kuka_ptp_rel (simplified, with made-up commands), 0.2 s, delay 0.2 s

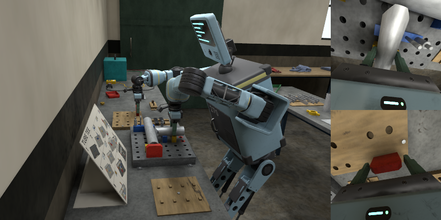R joints 103 80 -84 91 -92 86 18, 448 -543 63, -1 0 -100, -11 -99 0, 95. L joints 137 0 -111 110 -74 62 95, 339 -62 96, 0 -4 -100, -11 -99 4, 50. Torso joints 434. Base. Camera 742 1139 649, -27 -91 -33, -96 27 4

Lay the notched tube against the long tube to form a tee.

L: PTP_REL {A1 -0.06, A2 0.14, A3 0.02, A4 -0.30, A5 0.10, A6 0.16, A7 -0.42}
L: GRIP(40.3)
